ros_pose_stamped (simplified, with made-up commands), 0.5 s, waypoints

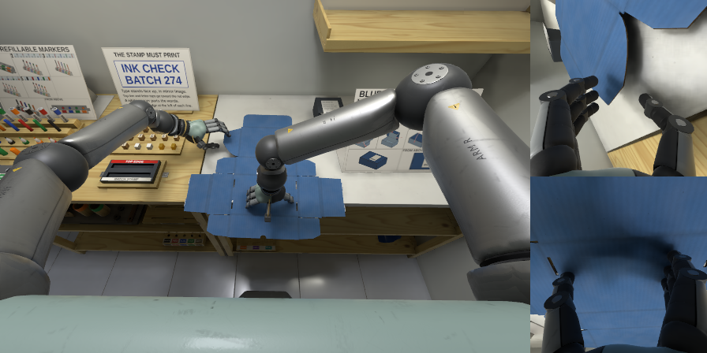R 479 -9 17, 22 1 -97, 1 100 1, 126, tips 0 -77 144, 23 76 146, 0 75 146, -23 74 146. L 743 191 52, 34 -69 -64, -28 58 -77, 60, tips 0 40 145, 23 -38 147, 0 -38 147, -23 -38 147. Base. Head 1 55. Camera 127 3 669, 57 1 -82, 1 -100 0
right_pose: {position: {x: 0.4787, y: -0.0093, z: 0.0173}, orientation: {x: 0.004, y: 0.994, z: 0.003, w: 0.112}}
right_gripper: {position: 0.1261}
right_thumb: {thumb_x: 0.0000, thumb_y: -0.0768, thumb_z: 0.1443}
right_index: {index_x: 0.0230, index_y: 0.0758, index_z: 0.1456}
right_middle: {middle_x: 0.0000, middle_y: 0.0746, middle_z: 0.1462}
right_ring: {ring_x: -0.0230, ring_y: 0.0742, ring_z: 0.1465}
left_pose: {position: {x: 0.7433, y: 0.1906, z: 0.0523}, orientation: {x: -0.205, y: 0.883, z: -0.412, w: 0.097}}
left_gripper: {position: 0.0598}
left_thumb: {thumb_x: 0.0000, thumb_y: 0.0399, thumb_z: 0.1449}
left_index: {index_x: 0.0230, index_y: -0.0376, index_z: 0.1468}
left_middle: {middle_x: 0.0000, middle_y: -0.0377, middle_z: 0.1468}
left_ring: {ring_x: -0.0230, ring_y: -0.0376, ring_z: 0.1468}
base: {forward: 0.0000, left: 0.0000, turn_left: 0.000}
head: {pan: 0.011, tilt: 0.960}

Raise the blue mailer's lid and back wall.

right_pose: {position: {x: 0.4759, y: -0.0108, z: 0.0094}, orientation: {x: -0.001, y: 0.995, z: -0.001, w: 0.104}}
right_gripper: {position: 0.1187}
right_thumb: {thumb_x: 0.0000, thumb_y: -0.0708, thumb_z: 0.1473}
right_index: {index_x: 0.0230, index_y: 0.0680, index_z: 0.1496}
right_middle: {middle_x: 0.0000, middle_y: 0.0742, middle_z: 0.1468}
right_ring: {ring_x: -0.0230, ring_y: 0.0736, ring_z: 0.1468}
left_pose: {position: {x: 0.7432, y: 0.1182, z: 0.0544}, orientation: {x: -0.205, y: 0.883, z: -0.411, w: 0.097}}
left_gripper: {position: 0.0596}
left_thumb: {thumb_x: 0.0000, thumb_y: 0.0394, thumb_z: 0.1449}
left_index: {index_x: 0.0230, index_y: -0.0378, index_z: 0.1469}
left_middle: {middle_x: 0.0000, middle_y: -0.0378, middle_z: 0.1469}
left_ring: {ring_x: -0.0230, ring_y: -0.0378, ring_z: 0.1469}
base: {forward: 0.0001, left: 0.0001, turn_left: 0.000}
